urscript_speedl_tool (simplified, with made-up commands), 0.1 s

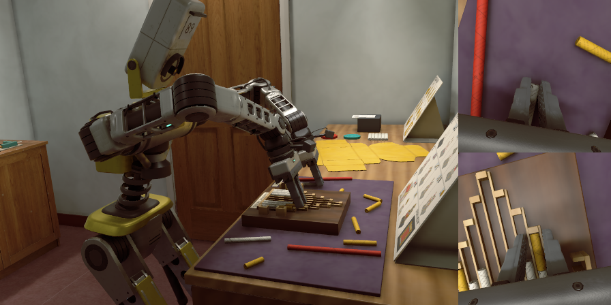R 161 394 1073, 32 94 -13, -38 0 -93, 21. L 264 429 1340, 33 94 -8, -25 0 -97, 11. Base. Camera 457, -1 23 97, 100 6 0

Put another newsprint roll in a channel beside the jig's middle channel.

right: speedl(in_tool([0.010, 0.063, -0.049, 0.00, 0.00, 0.00]), a=5)
right: rq_move(205)
left: speedl(in_tool([0.022, 0.011, -0.077, 0.00, 0.00, 0.00]), a=5)
left: rq_move(233)
set_base([0.000, 0.000, 0.00])
